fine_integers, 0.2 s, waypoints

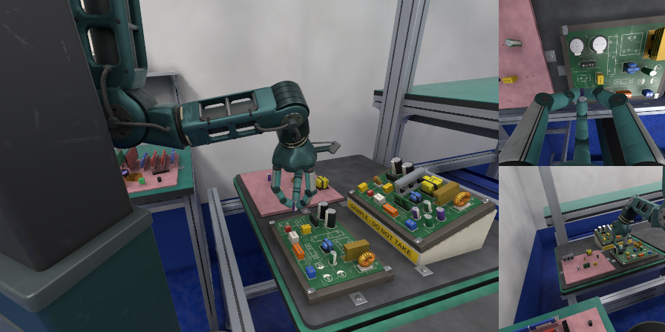R 258 -191 33, 1 -2 -100, -100 -6 -1, 8, tips 0 -12 152, 11 6 152, -11 6 152. Base. Camera -208 -304 334, 83 40 -40, 41 -91 -6
25805,-19083,3320,22819,-21426,305,761,0,-1183,15221,1063,614,15245,-1058,611,15202,0,0,0

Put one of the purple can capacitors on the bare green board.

20410,-22847,2915,22637,-21439,288,0,0,-392,14856,-69,-47,14597,-55,-33,14652,-3,1,-2
